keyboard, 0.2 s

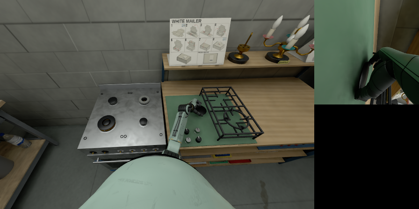R 362 757 578, 81 59 -3, 3 0 100, 63, tips 20 0 149, 20 112 150, 8 53 77, -13 51 68. Base. Head -1 50. Camera 1641, 0 77 64, 100 0 0

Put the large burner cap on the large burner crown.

> a15 w4 x15
